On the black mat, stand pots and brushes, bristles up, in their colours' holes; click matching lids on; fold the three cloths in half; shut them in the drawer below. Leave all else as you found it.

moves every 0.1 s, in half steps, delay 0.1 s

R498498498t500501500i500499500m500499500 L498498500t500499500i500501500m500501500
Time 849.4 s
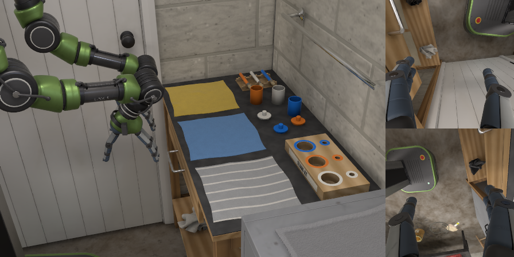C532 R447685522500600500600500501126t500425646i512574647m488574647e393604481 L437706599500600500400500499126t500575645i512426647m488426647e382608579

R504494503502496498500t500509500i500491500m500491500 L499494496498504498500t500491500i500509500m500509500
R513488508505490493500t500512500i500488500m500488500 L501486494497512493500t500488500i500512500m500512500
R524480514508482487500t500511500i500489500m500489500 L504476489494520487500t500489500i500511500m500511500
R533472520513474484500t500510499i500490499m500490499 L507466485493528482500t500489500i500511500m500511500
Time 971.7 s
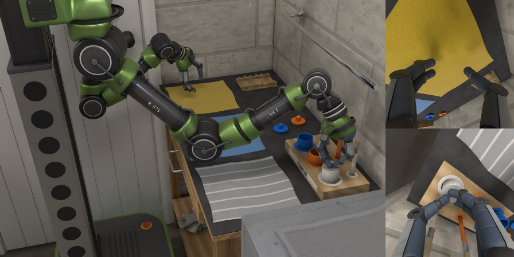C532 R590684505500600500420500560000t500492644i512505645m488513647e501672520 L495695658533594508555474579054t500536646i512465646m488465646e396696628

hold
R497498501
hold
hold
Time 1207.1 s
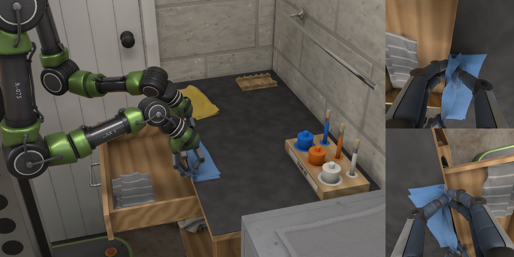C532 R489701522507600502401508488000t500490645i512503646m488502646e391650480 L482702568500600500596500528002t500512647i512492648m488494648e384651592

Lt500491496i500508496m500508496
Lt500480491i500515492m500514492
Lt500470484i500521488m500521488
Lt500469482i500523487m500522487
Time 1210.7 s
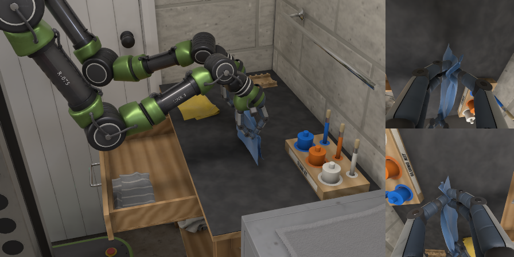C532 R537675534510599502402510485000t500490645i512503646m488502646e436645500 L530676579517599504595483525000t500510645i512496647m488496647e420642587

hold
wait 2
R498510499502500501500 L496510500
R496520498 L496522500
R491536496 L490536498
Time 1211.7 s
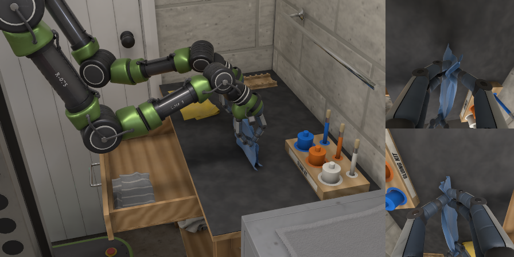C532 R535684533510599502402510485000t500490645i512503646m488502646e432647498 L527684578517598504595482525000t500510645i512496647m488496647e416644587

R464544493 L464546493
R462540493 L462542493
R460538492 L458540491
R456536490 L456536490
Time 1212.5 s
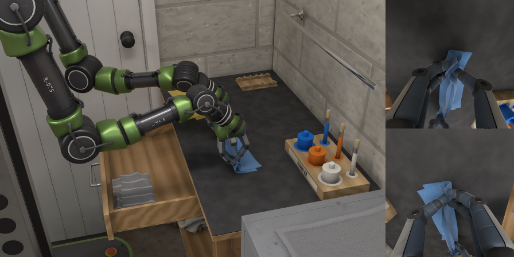C532 R522697530510599503402510485000t500490645i512503646m488502646e420650493 L515697575518598504595482525000t500510645i512496647m488496647e404648588

R458520491 L458520491
R466514492 L468514493
R476510494 L476512496
R484506496 L486506496
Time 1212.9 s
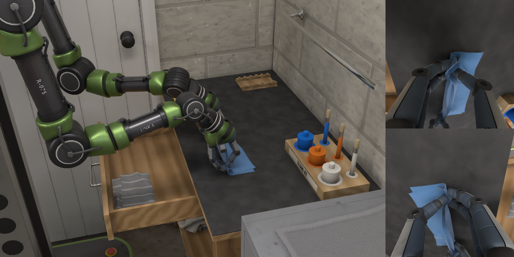C532 R515701529510599502402510485000t500490645i512503646m488502646e413651491 L508701574518598504595482525000t500510645i512496647m488496647e398649589

R490504498 L488506497
hold
hold
hold
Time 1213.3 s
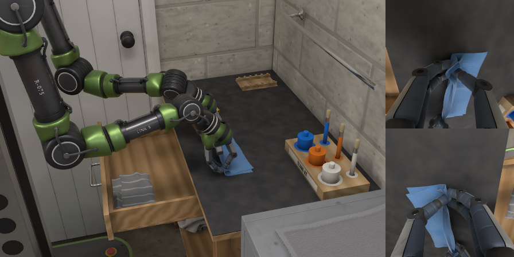C532 R514702528510599503402510485000t500490645i512503646m488502646e411651490 L506702573518598504595482525000t500510645i512496647m488496647e396650589

hold
Lt500476486i500518490m500518490
L496500500t500493494i500501496m500501496
L494498500498500504500t500513500i500481500m500481500
L492496499498500506500t500521501i500479500m500479500
L490494498497500507500t500525502i500474501m500473501
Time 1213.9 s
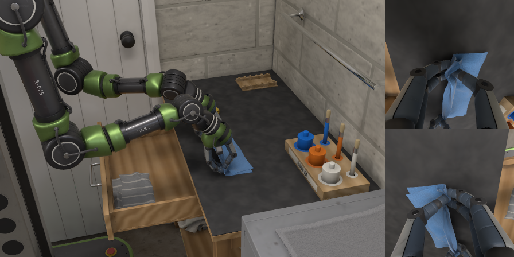C532 R513702528510599503402510485000t500490645i512503646m488502646e411651490 L505702573517598504595483525001t500510643i512492645m488493645e396650590

L488492497499500508500t500515501i500485501m500485501
L484492497499500508500t500505500i500493500
L482492497499500508500t500499500m500499500
L478494495499500508500
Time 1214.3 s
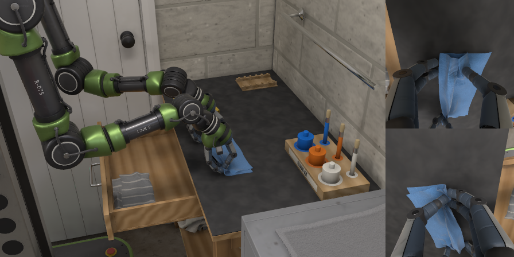C532 R514702528510599503402510485000t500490645i512503646m488502646e411651490 L503701573512599503596488525046t500533645i512470647m488470647e396650590

L476494494496500509500
L473496493496500509500
L472498495499500508500
L470498494499500508500
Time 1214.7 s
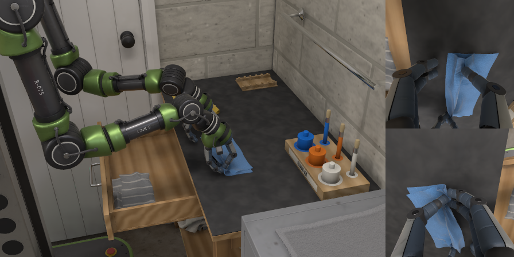C532 R514702528510599503402510485000t500490645i512503646m488502646e411651490 L499701572507600501596493526044t500531645i512470646m488470647e395650590

L468498493499500508500
L468500493498500510500
L470500494499500508500
L472502495
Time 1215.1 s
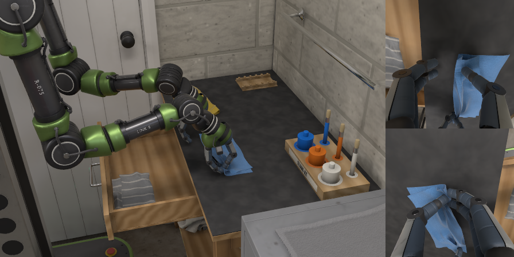C532 R513702528510599503402510485000t500490645i512503646m488502646e411651490 L494701571502600500597498525044t500531645i512470646m488470647e393650590

L474500494498500504500
L478500495
L484500496
L490500498
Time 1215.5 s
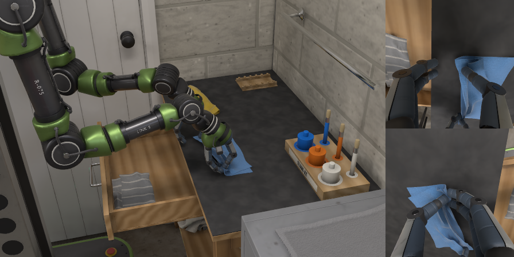C532 R513702528510599503402510485000t500490645i512503646m488502646e411651490 L490701570500600500597500526044t500531645i512470646m488470647e390651591

hold
hold
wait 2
L502490501
L507482503
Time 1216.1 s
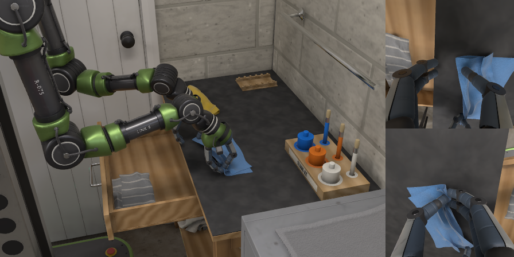C532 R514702528510599503402510485000t500490645i512503646m488502646e411651490 L489701569499600499597501526044t500531645i512470646m488470647e390651591

L518474508500500506500
L529474514496500514500
L538478518495500522500
L543486521495500526500
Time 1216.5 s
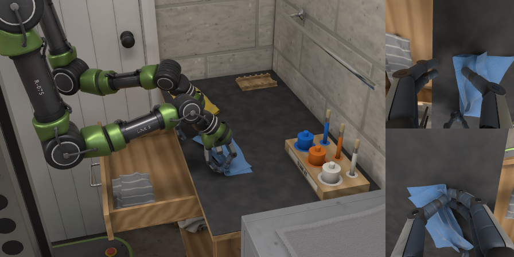C532 R513702528510599503402510485000t500490645i512503646m488502646e411651490 L493697571495600498597506525044t500531645i512470646m488470647e397649589

L544498519495500522500
L539508514497500516500
R496498500 L527514509
L514514504
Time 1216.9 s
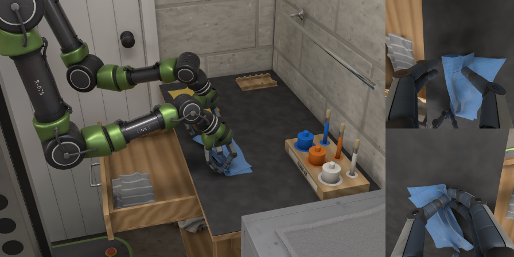C532 R514702528510599503402510485000t500490645i512503646m488502646e411651490 L499697574483598496595517525044t500531645i512470646m488470647e407647588

L504512502
hold
hold
L497502501
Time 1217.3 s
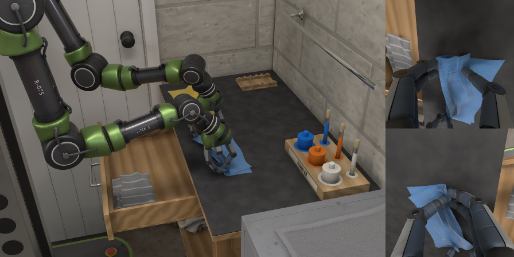C532 R513702528510599503402510485000t500490645i512503646m488502646e411651490 L501699574481598496595519525044t500531645i512470646m488470647e410646588

hold
hold
L498498499
hold
hold
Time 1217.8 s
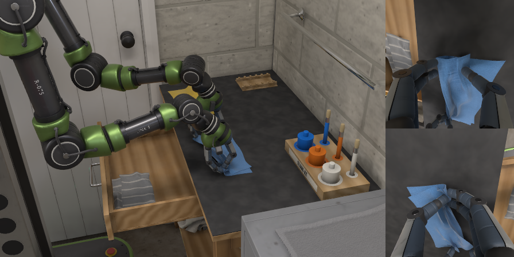C532 R513702528510599503402510485000t500490645i512503646m488502646e411651490 L501699574482598496595519525044t500531645i512470646m488470647e410646588

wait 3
L498500499497500501500
L498502499
hold
L498502499
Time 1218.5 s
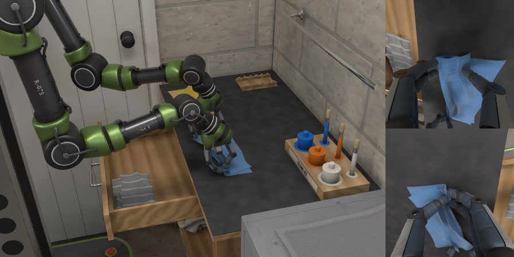C532 R513702528510599503402510485000t500490645i512503646m488502646e411651490 L501700574481598495595519525044t500531645i512470646m488470647e410646588

L498502499
L497502501
L497502501
hold
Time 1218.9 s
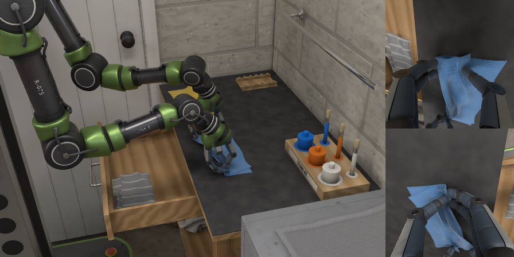C532 R513702528510599503402510485000t500490645i512503646m488502646e411651490 L501700574481598495595519525044t500531645i512470646m488470647e410646588

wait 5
L498500499
L498504499
L498508499
L498508499
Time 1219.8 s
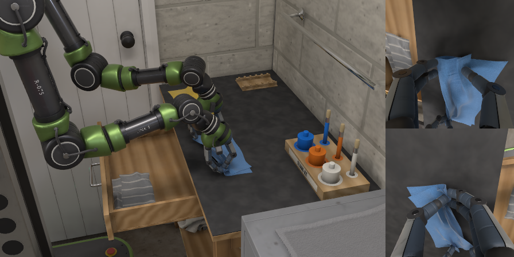C532 R513702528510599503402510485000t500490645i512503646m488502646e411651490 L501701574481598495595520525044t500531645i512470646m488470647e410646588

hold
hold
L499502502
L502502501
L506502502
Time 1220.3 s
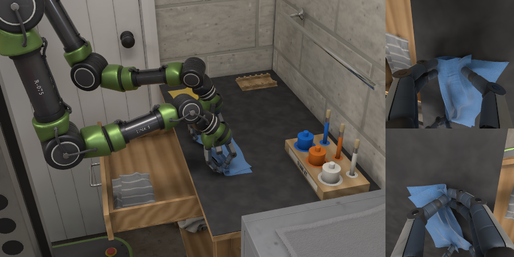C532 R513702528510599503402510485000t500490645i512503646m488502646e411651490 L501702574481598495595519525043t500530645i512470646m488470647e410646588

L512502503
L516502504t500503501
L517502505
L517502505t500504501
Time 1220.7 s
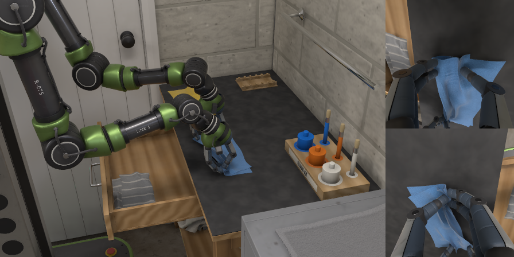C532 R513702528510599503402510485000t500490645i512503646m488502646e411651490 L503702574481598495595519525041t500529645i512470646m488470647e412645588

L520504504t500505501
L522504505
L522504505t500506501
L522504505t500507501
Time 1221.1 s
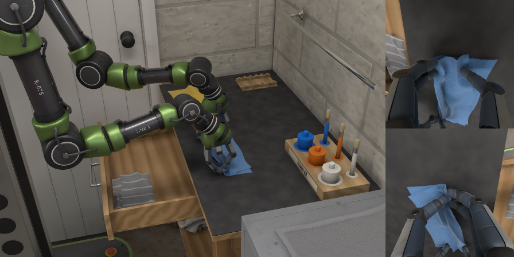C532 R513702528510599503402510485000t500490645i512503646m488502646e411651490 L507702575481598495595519525041t500528645i512470646m488470647e416644588

L522504505t500508501
L521504507
L521504507t500509502
L521504507
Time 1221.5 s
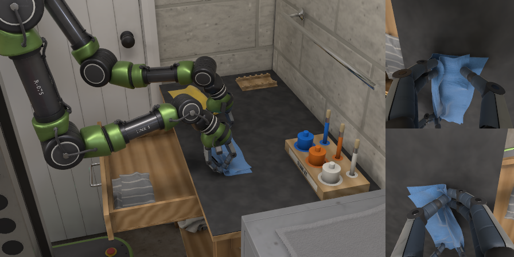C532 R513702528510599503402510485000t500490645i512503646m488502646e411651490 L510702576481598495595519525041t500529645i512470646m488470647e419642588

L522504505t500509502
L522506505
R500500500 L521506507t500510501
L519506506
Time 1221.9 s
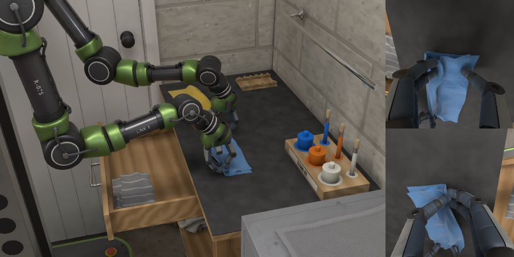C532 R513702528510599503402510485000t500490645i512503646m488502646e411651490 L514702576482598495595519525042t500529645i512470646m488470647e422640588

L517504505
L516504504t500510501
L511504505
L507504503
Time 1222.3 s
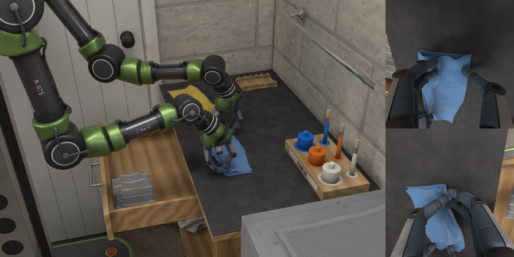C532 R513702528510599503402510485000t500490645i512503646m488502646e411651490 L517702577482598495595519525044t500531645i512470646m488470647e426639588

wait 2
Lt500507501
Lt500506501
hold
L499502502t500500501i500504500m500504500
L497494501t500496500i500505500m500505500
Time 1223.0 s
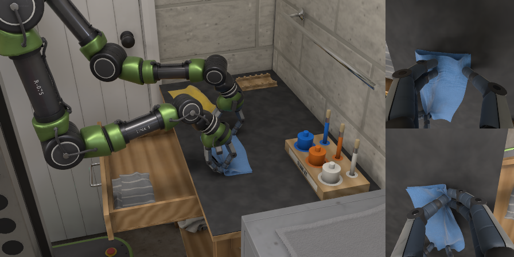C532 R513702528510599503402510485000t500490645i512503646m488502646e411651490 L519702577482598495595519525045t500532645i512470646m488471647e427638588

L494484500501500498500t500495500m500505500
L482476497502498494500t500494500i500505500m500504500
L469472491504498491500t500495500
L456476486505500487500t500495499i500504500m500505499
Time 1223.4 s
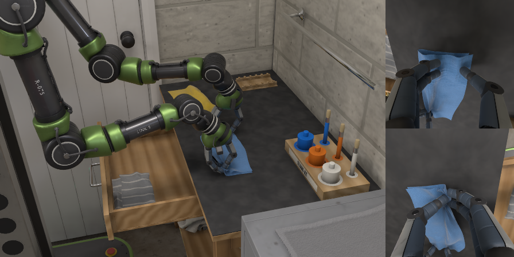C532 R514702528510599503402510485000t500490645i512503646m488502646e411651490 L517699577483599496595517526034t500527646i512475646m488476647e425639588

L450484485504500484500t500485495i500511497m500512497
L448492485505500483500t500499500i500500501m500501500
L448498485504500480500i500498501m500497501
L449504487504500480500
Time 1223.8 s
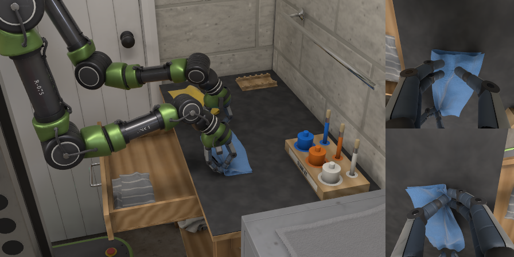C532 R513702528510599503402510485000t500490645i512503646m488502646e411651490 L510697575493600499596507526021t500519644i512481646m488482646e414645588

L451510488503500482500
L465520492504500486500i500499500
L479528493
L492528499
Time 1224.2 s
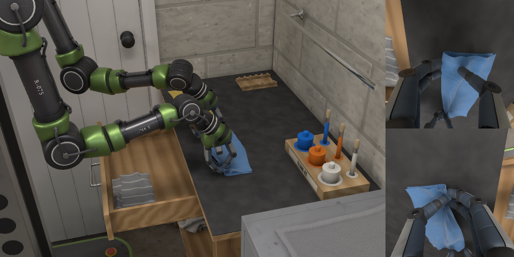C532 R513702528510599503402510485000t500490645i512503646m488502646e411651490 L502700573503600501596497526029t500524645i512477647m488477647e400649589

L496522498
L497516501
hold
L497504501
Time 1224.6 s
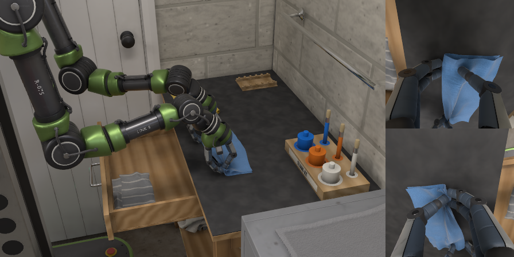C532 R513702528510599503402510485000t500490645i512503646m488502646e411651490 L502703573503600501596496526029t500524645i512477647m488477647e400649589

hold
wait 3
Lt500495500i500505500m500505500
hold
L500500500t500495500i500505500m500505500
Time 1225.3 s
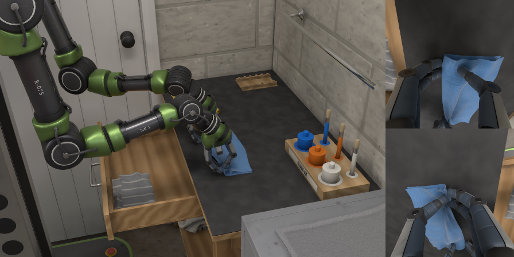C532 R513702528510599503402510485000t500490645i512503646m488502646e411651490 L502703573503600501596497526024t500521645i512480647m488480647e399649589

Lt500495500i500506500m500505500
Lt500495500i500505500m500505500
Lt500495500i500506500m500505500
Lt500495500i500506500m500506500
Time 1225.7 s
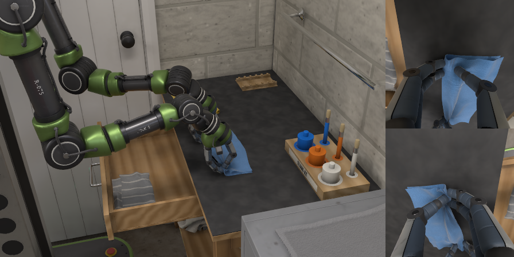C532 R513702528510599503402510485000t500490645i512503646m488502646e411651490 L502703573503600501596497526014t500515646i512485647m488485647e400649589

L498502499t500495500i500506500m500506500
Lt500495500i500506500m500506500
Lt500495499i500507499m500506499
Lt500494500i500507499m500507499
